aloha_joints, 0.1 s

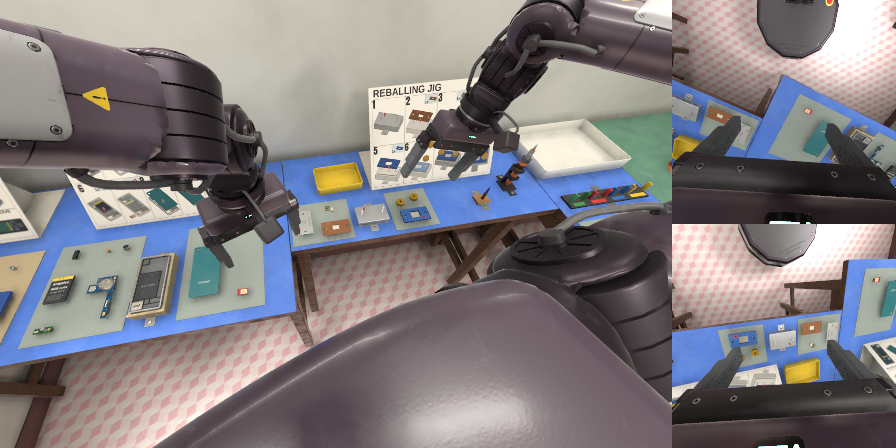R joints 37 113 -33 120 -73 31 132, 349 -411 277, 12 26 -96, 31 91 29, 110. L joints 149 -5 -128 111 -29 42 -151, 372 -53 278, 0 0 -100, 0 100 0, 110. Torso joints 763. Camera 115 -41 663, 48 -29 -82, -52 -85 0
[2.607, -0.084, -2.226, 1.929, -0.508, 0.740, -2.639, 1.00, 0.651, 1.970, -0.573, 2.094, -1.281, 0.534, 2.307, 1.00, 0.763]

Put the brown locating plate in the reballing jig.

[2.606, -0.084, -2.227, 1.929, -0.507, 0.739, -2.639, 1.00, 0.806, 1.806, -0.755, 2.038, -1.306, 0.458, 2.375, 1.00, 0.763]
